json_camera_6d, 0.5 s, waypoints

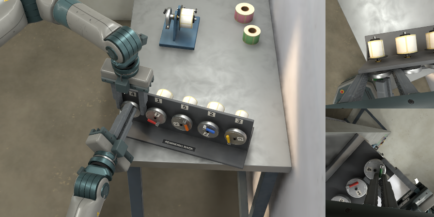R -91 4 1370, 32 -73 60, -56 -66 -51, 7. L -88 -6 1400, 3 57 82, 95 25 -20, 60. Camera 2028, 0 -63 -78
{"right": {"position": [-0.091, 0.004, 1.370], "rotation": [-0.768, 0.171, 0.618, -0.556, -0.656, -0.509], "gripper": 0.007}, "left": {"position": [-0.088, -0.006, 1.400], "rotation": [0.318, -0.786, 0.530, 0.948, 0.249, -0.200], "gripper": 0.060}}

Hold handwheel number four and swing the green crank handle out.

{"right": {"position": [-0.103, 0.019, 1.363], "rotation": [-0.766, 0.173, 0.619, -0.559, -0.655, -0.509], "gripper": 0.000}, "left": {"position": [-0.086, -0.006, 1.399], "rotation": [0.318, -0.786, 0.531, 0.948, 0.248, -0.201], "gripper": 0.049}}
